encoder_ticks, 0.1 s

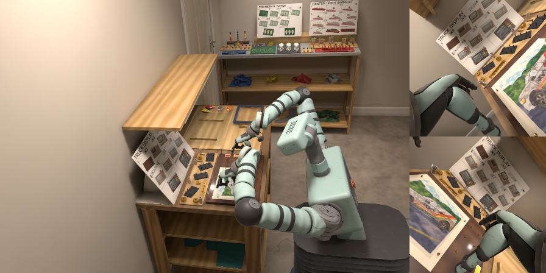R joints 8 130 39 127 120 -75 87, 479 -224 111, 0 0 -100, 100 -1 0, 61, tips 13 -11 103, 13 89 104, 5 37 62. L joints 133 57 -76 118 116 -108 125, 514 41 112, 2 -1 -100, -100 1 -2, 59, tips 13 10 103, 13 -85 105, 5 -37 62. Torso joints 86. Base. Camera 285 1158 1085, 22 -82 -53, -97 -20 -10
2143,3531,2497,3495,3413,1193,3041,61,13,-11,103,13,89,104,5,37,62,3556,2697,1185,3388,3366,814,3472,59,13,10,103,13,-85,105,5,-37,62,86,0,0,2048

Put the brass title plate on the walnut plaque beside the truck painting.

2143,3531,2497,3495,3413,1193,3041,60,13,-11,103,13,88,104,5,37,62,3559,2697,1186,3384,3370,812,3469,59,12,11,103,13,-89,104,5,-37,62,86,0,0,2048
